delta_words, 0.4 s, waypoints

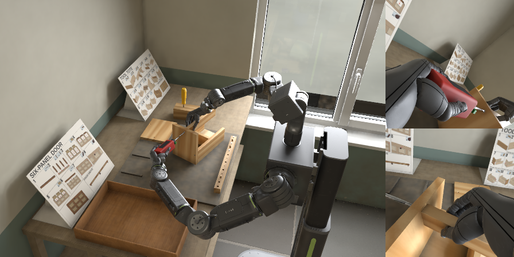R 8 1137 1581, -20 87 -46, -83 10 55, 12, tips 8 26 104, 17 50 105, 3 51 105, -11 51 102, -25 49 92. L -113 1122 1399, 55 0 84, 84 -1 -55, 34, tips 19 -16 104, 15 -64 105, 2 -61 105, -10 -58 101, -23 -59 92. Base. Camera 2134, 1 58 81, 100 -2 0

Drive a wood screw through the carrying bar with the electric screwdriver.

R left 1 down 1 near 5 tipnear 1 close 11t512547467i500476488m501486493r501494498l502496499 L right 9 up 1 away 10 tipaway 1 cw 1 close 14t501452473i502527491m502518494r500505499l500500500 B500500500
